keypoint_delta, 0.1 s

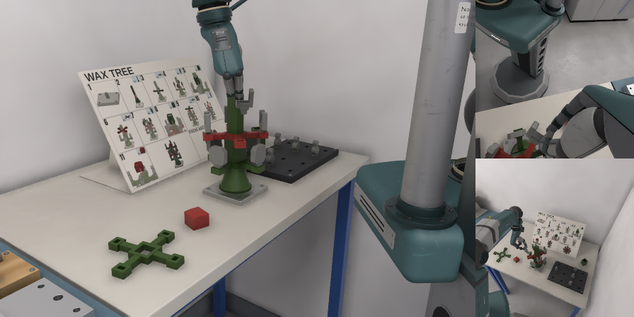R 1 171 862, 17 83 54, 10 53 -84, 2, tips 16 34 124, 16 58 125, 6 44 67. Base. Camera 1220, 0 34 94, 100 -1 0

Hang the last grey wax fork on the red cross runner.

R498527494492506495494501502t500504499i501495499m500500500 B500500500
